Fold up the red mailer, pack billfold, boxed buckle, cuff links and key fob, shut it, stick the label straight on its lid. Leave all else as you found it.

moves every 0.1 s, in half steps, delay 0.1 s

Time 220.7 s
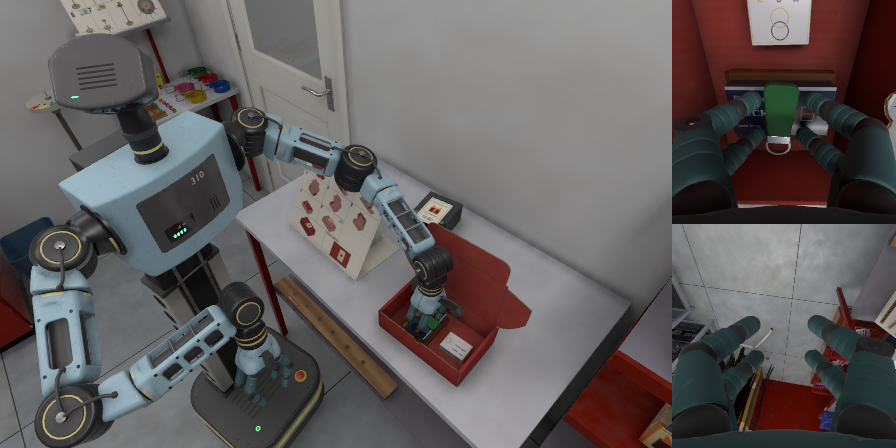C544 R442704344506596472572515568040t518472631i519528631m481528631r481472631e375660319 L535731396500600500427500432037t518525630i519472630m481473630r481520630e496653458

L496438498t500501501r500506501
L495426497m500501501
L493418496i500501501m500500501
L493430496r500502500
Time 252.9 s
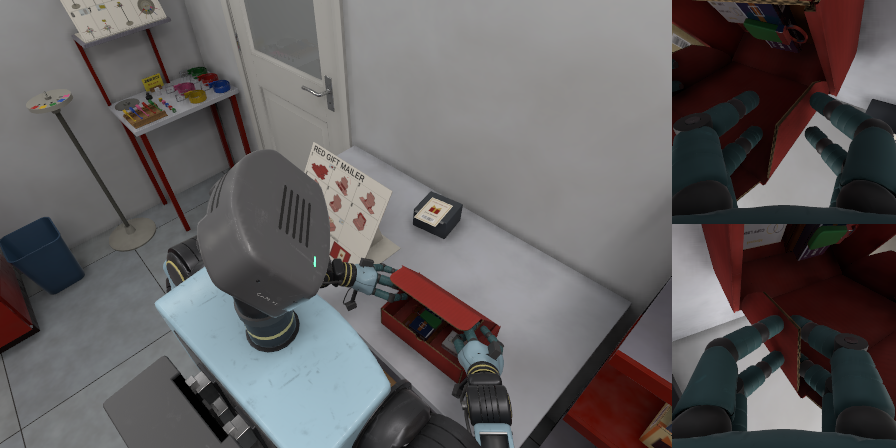C544 R556709369521544588418458540001t519492631i519510631m481510631r481493630e532682245 L518712407589545505475540588043t518530631i519471631m481471631r481529631e393684392

Rr500510496 L454506458
Ri500491496 L452506461505504504500
Rm500483491 L450502469505504504500
Rt500507497 L448496497505506507500e455456518
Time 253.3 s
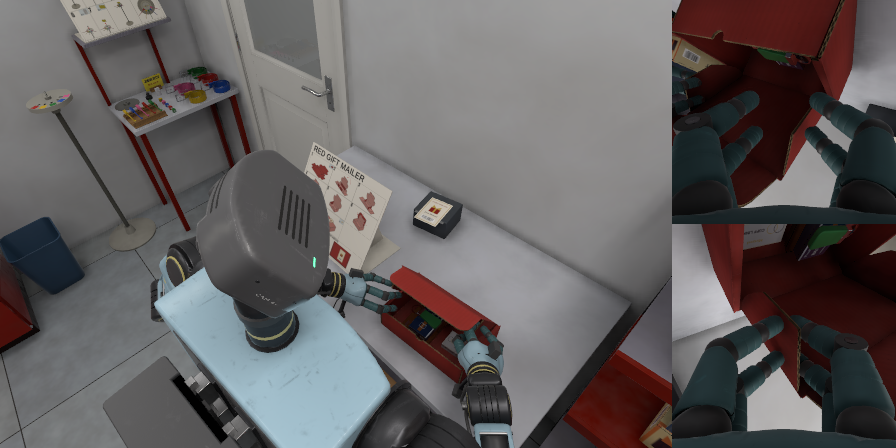C544 R556709369521544588418458540001t519492631i519510631m481510631r481493630e532682245 L510714401588547504476537590043t518530631i519471631m481471631r481529631e386681387

Rr500511495 L448490528507508508500e458436553
L447486554509508509500e461416579
Rm500482491 L447482563511510510500
L461472557514520518500
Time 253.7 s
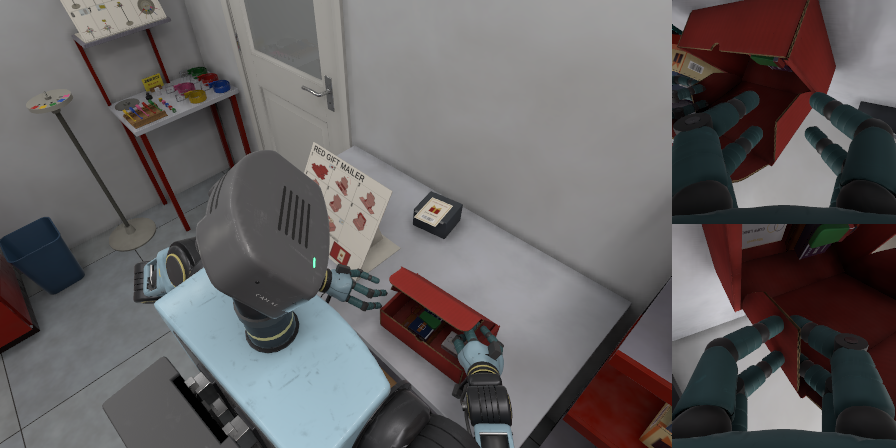C544 R556709369521544588418458540001t518493631i519510631m481509631r481493630e532682245 L501712408586551503478532592043t518530631i519471631m481471631r481529631e379668398

L480462546516534526500
L502454532517546537500
Rm500482490 L516452521517552542500
L525448508516558545500
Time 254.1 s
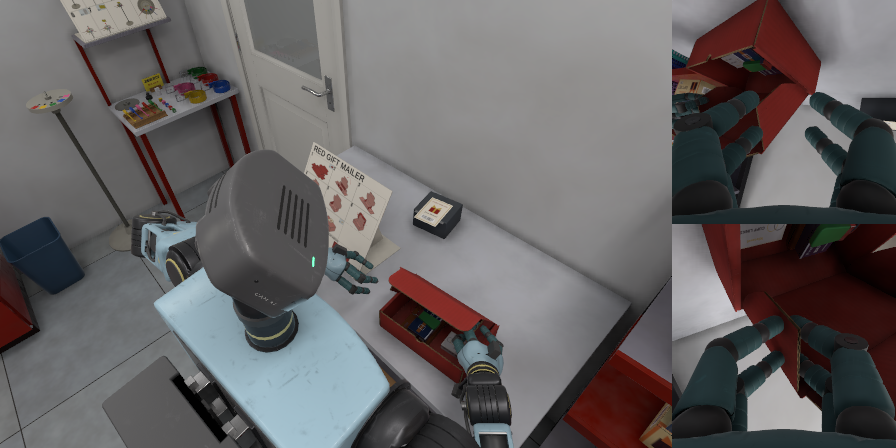C544 R556709369521544588418458540001t518493630i519510631m481509631r481493630e532682245 L499706414575566491495520598043t518530631i519471631m481471631r481529631e384653415

Rm500481490 L531446500516562545500
L534444494515564547500
L536444495517564546500
L538444496517564546500
